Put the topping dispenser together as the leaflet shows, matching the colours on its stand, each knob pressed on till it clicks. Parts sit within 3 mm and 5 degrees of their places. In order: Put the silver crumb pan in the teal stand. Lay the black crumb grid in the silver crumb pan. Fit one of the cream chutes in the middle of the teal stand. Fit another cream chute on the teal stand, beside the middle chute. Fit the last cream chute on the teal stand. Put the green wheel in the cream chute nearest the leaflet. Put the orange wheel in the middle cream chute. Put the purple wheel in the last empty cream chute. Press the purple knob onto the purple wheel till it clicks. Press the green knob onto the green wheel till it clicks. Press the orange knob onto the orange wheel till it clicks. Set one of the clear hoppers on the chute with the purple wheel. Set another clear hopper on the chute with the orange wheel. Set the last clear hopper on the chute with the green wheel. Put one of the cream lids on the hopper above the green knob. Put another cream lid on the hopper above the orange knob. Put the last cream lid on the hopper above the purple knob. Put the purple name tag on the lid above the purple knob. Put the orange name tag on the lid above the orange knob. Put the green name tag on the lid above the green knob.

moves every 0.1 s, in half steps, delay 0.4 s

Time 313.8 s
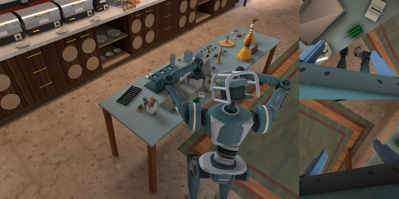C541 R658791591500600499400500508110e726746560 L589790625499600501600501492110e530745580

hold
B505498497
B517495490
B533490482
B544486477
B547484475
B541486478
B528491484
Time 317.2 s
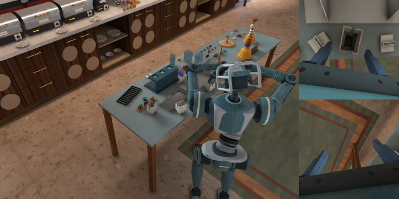C541 R677791611500600499401500517110e742746573 L635807665478591536586500551078e579747617

L489550520e502522504
L490538514
L496520506
hold
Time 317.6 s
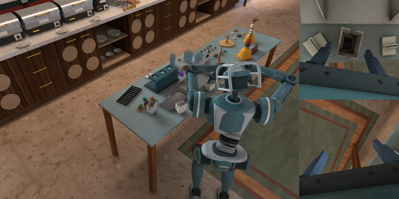C541 R677791611500600499401500517110e742746573 L634814668479591536586500551078e579752618

hold
L500500500
L500500500500500500473
hold
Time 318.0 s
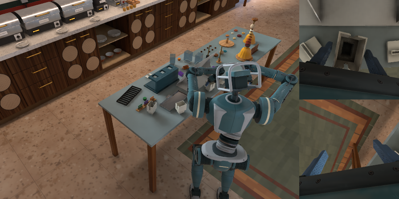C541 R677791611500600499401500517110e742746573 L632822672479591536586500551078e579756618

hold
hold
hold
hold
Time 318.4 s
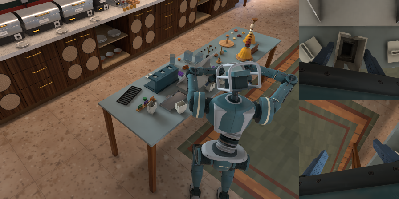C541 R677791611500600499401500517110e742746573 L632822672479591536586500551067e579756618

L500496500500500500495
L500478500
L500454500
L496426498496508502500
L488406492492516504500
L469400483486528504500e460446487
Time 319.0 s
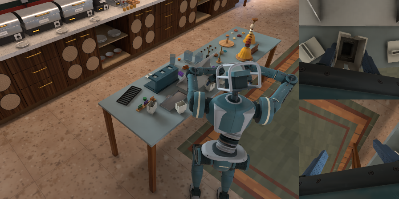C541 R677791611500600499401500517110e742746573 L632822672479591536586500551055e579756618

L451406472482538507500e439446482
L435422462480546509500
L423444456478550509500
L416464453476552507500
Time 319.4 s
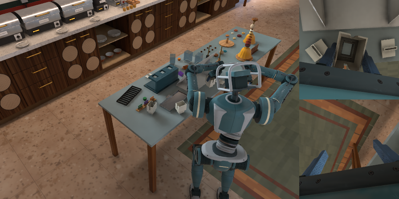C541 R677791611500600499401500517110e742746573 L631808671480591535589502546055e576749617

L412476451476556505500
L412486449478558505500
L410494449478558503500e409510461
L408500449480558503500
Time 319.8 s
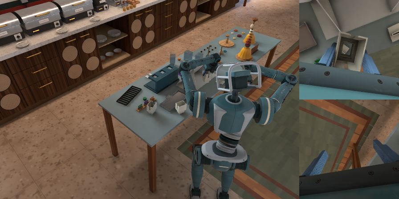C541 R677791611500600499401500517110e742746573 L618791663485595527598512514055e560740613

L408504449482556501500
L406508447482554499500
L404512447484552497500
L404518447486546496500
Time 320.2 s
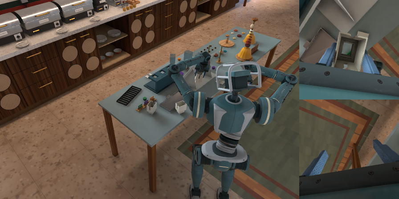C541 R677791611500600499401500517110e742746573 L599787652491598517594513470055e540742606

L410526449488540496500
L433534462492528498500
L459536477496516500500
L482524491498508500500
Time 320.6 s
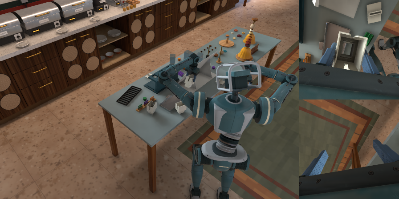C541 R677791611500600499401500517110e742746573 L579788641497600507574506433055e521748594

hold
hold
hold
B498501500
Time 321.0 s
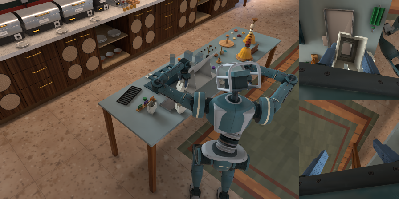C541 R677791611500600499401500517110e742746573 L564795632500600501558501419055e510756582

B493503500
B486507500
B479511500
B472515500
B466518500
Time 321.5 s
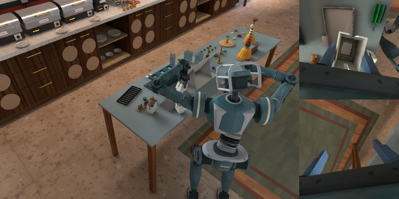C541 R677791611500600499401500517110e742746573 L563796632500600500557500418055e510756581

B460521500
B455524499
B450526499
B446528500
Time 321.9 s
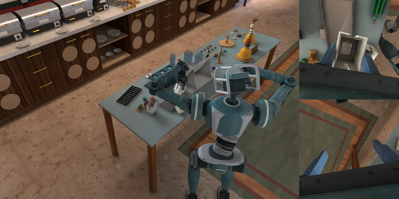C541 R671791603500600499401500517110e736746565 L558796624500600500557500418055e504756574

B443530500
B441532500
L500500500 B439533499
B437533499
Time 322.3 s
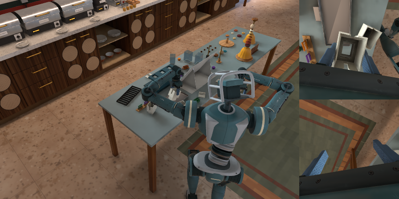C541 R658791586500600499402500517110e723746548 L544796607500600500557500418055e491756557

B437533500
B438532500
B440531500
B441531499
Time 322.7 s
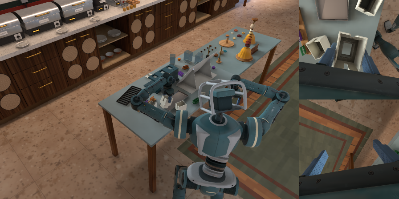C541 R640791563500600499402500517110e705746525 L526796584500600500557500418055e473756534

B444529499
B448527500
B453525500
B458522500
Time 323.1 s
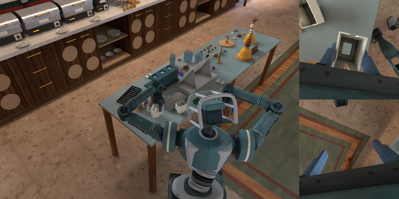C541 R621791539500600499402500518110e686746501 L508796560500600500557500418055e454756510

B464519500
B470516500
B476513500
B483509500
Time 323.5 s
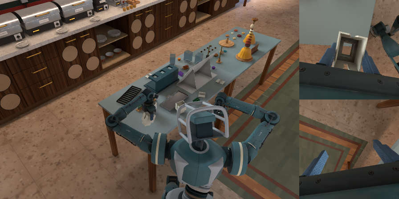C541 R605791518500600499402500518110e670746480 L492796540500600501557500418055e438756490

B490505500
B496503501
B496505507
B491512516
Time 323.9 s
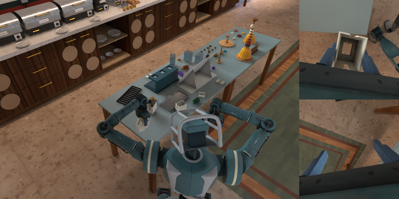C541 R595791506500600499402500518110e660746468 L482796528500600501557500418055e428756478

B485519527
B480525535
B477529541
B475531544
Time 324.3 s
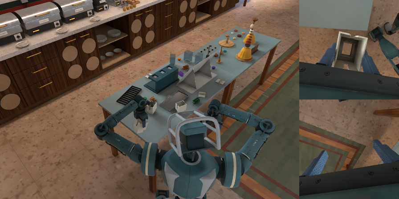C541 R593791504500600499401500517110e657746466 L479796525500600500557500418055e425756474

B474532545
B475530543
B479527538
B483522531
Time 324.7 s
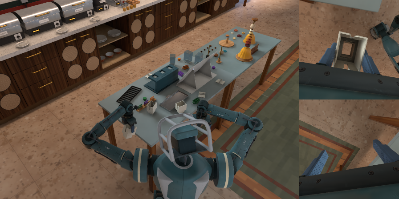C541 R572791502500600499400500507110e640746471 L457796511500600500565500424055e408756456

B488515522
B493508512
B499504506
B505505509
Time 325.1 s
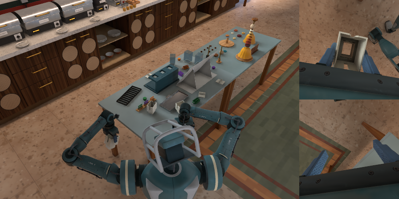C541 R545791496500600499400500494110e617746474 L430796490500600501574500433055e389756429

B510512518
B515519529
B518526538
B521530545
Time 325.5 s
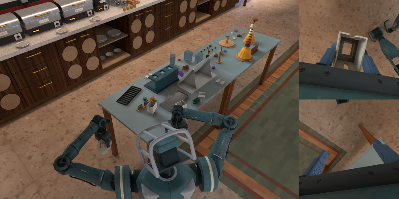C541 R536791493500600499401500490110e609746475 L421796482500600501577500437055e383756420

B523534550
B524535553
B524536553
B523534551
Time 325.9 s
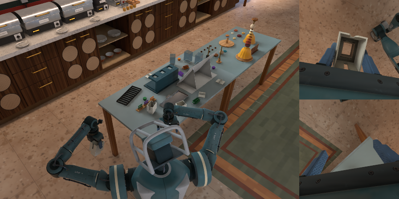C541 R520791500500600499402500482110e595746487 L407796480500600500582500443055e374756414

B521532548
B519528543
B516523535
B513517526
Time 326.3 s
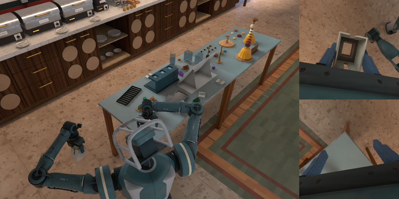C541 R487791507500600499406500467110e562746506 L378796470500600501590500456055e356756400

B508511517
B504505507
B505503501
B512505499
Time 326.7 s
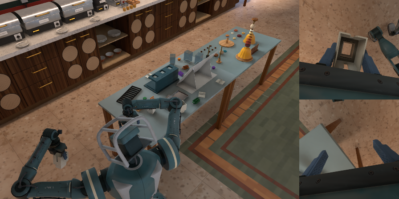C541 R459791509500600499411500455110e534746518 L355796458500600501595500469055e343756386

B522511500
B531516501
B540520501
B546523500
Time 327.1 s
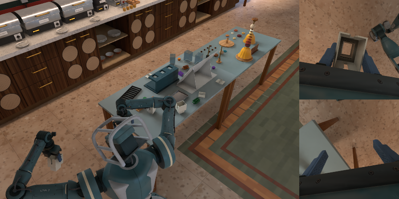C541 R452791510500600499412500452110e526746521 L350796455500600501596500471055e339756383

B552526500
B556529501
B559530501
B560531501
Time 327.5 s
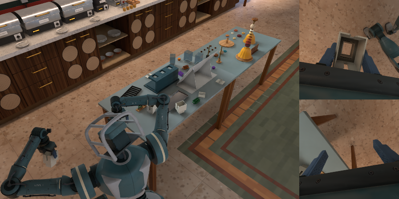C541 R440791518500600499412500452110e515746529 L339796463500600501596500472055e328756391

B560530501
B558530500
B556528500
B551526501
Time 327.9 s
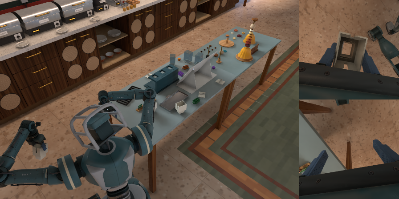C541 R418791533500600499413500452110e492746544 L316796478500600501596500472055e306756406

B546523501
B539520500
B531516500
B522512500
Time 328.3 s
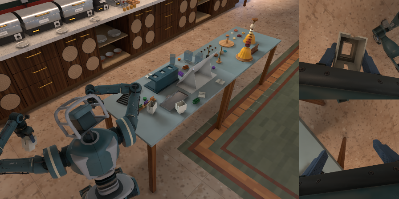C541 R394791549500600499413500451110e469746561 L293796494500600500596500472055e282756422

B514507500
hold
B504502498
B508504495
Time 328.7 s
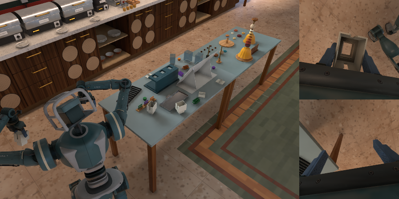C541 R378791561500600499413500451110e452746572 L276796505500600500596500472055e266756433

B516508490
B523512486
B529515482
B534518479
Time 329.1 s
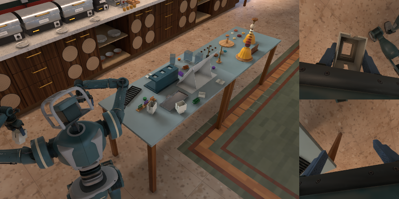C541 R374791563500600499413500452110e449746574 L273796508500600500596500472055e262756435

B540520476
B545522473
B549524471
B553526468
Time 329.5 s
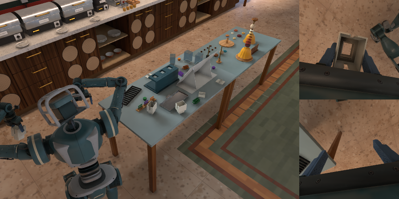C541 R370791569500600499411500455110e445746578 L266796519500600501595500468055e253756446

B556528466
B559529464
B562530462
B564531461
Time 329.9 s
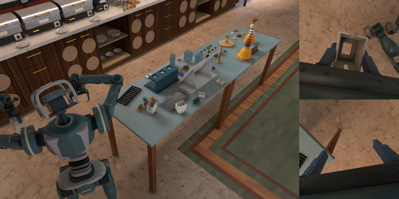C541 R361791584500600499407500462110e437746586 L254796541500600500592500460055e235756470

B564532461
B565532460
B565531460
B564531461
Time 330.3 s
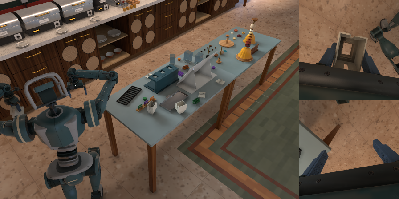C541 R352791603500600499404500473110e427746598 L240796573500600500587500451055e214756505

B562530463
B560529464
B557528465
B553527467
